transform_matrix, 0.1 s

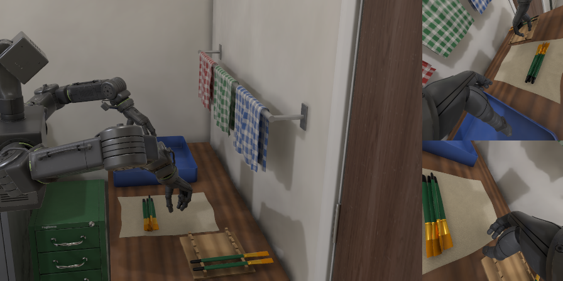R 489 -88 86, -9 -6 -99, 87 48 -11, 23, tips 12 21 105, 20 57 105, 5 57 106, -9 34 56, -18 33 50. L 430 270 182, 0 0 -100, -82 57 0, 81, tips 13 10 103, 18 -89 104, 3 -90 105, -11 -90 102, -24 -88 86. Base. Camera 205 -1436 781, 26 91 -33, 96 -27 2
right matrix: -0.479 0.873 -0.087 0.489 0.878 0.476 -0.061 -0.088 -0.012 -0.105 -0.994 0.086; gripper: 0.023; thumb: 0.012 0.021 0.105; index: 0.020 0.057 0.105; middle: 0.005 0.057 0.106; ring: -0.009 0.034 0.056; little: -0.018 0.033 0.050
left matrix: -0.573 -0.820 -0.003 0.430 -0.820 0.573 -0.002 0.270 0.003 0.002 -1.000 0.182; gripper: 0.081; thumb: 0.013 0.010 0.103; index: 0.018 -0.089 0.104; middle: 0.003 -0.090 0.105; ring: -0.011 -0.090 0.102; little: -0.024 -0.088 0.086
base: 0.000 0.000 0.000

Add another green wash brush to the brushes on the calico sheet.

right matrix: -0.628 0.772 -0.092 0.502 0.778 0.621 -0.098 -0.131 -0.018 -0.133 -0.991 0.086; gripper: 0.024; thumb: 0.012 0.022 0.105
left matrix: -0.573 -0.820 -0.003 0.430 -0.820 0.573 0.000 0.270 0.002 0.003 -1.000 0.182
